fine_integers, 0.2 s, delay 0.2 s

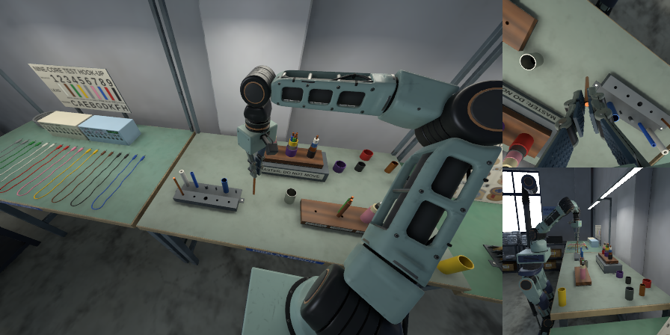R 369 199 1123, 1 1 -100, -76 65 0, 8. Base. Head 10 48. Camera -2 149 1554, 66 12 -74, 17 -98 0
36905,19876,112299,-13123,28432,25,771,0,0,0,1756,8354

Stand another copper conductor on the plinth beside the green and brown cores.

37169,10096,114325,-13844,28177,-34,0,-3,-1,0,1783,8343
